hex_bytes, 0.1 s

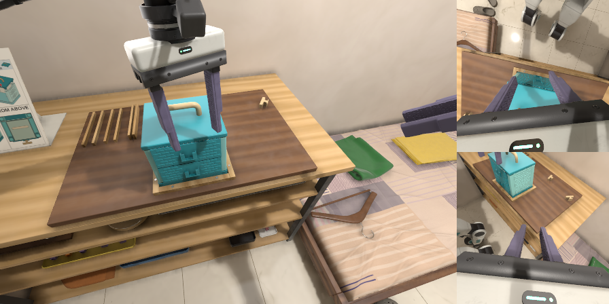R 323 222 274, -58 71 39, 56 0 83, 34. L -61 255 280, 6 100 -8, -82 0 -57, 78. Base. Camera 487, 0 74 67, 100 0 0

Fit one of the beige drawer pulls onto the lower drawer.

800800800800800800BC372875A7578498906585AA800800800
